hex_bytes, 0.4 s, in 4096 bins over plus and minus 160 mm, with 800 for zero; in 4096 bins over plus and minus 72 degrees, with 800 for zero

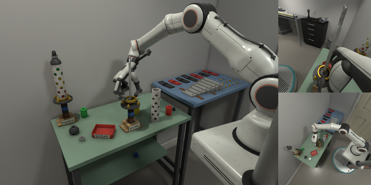R -43 430 850, 26 91 -32, -83 4 -55, 31, tips 22 31 158, 23 103 159, 9 64 89, -15 61 80, -31 59 73. Base. Camera 1330, 0 42 91, 100 0 0

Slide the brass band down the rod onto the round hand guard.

7CC80D8797F28167E9E0F800800800800800800800800800800800800800800800800800800
